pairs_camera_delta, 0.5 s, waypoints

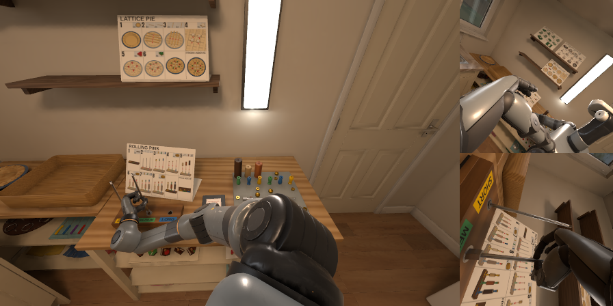R -405 202 775, 31 -32 90, -85 -52 10, 0, tips 17 39 107, 25 55 108, 6 45 63, -14 43 56. L -243 188 -226, 67 -19 71, 72 40 -57, 96, tips 17 13 122, 29 -106 123, 6 -107 125, -18 -107 121. Base. Head -62 34. Camera 763, 0 -83 -56

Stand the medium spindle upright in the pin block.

R: position x=+0 y=+13 z=+9 grip=+1 thumb thumb_x=+2 thumb_y=+7 thumb_z=-4 index index_x=-1 index_y=-8 index_z=-5 middle middle_x=+0 middle_y=+0 middle_z=+0 ring ring_x=+0 ring_y=+0 ring_z=+0 | L: position x=+0 y=+0 z=+0 thumb thumb_x=+0 thumb_y=+0 thumb_z=+0 | base forward=+0 left=+0 turn_left=+0.0 | head pan=+0.1 tilt=+0.0
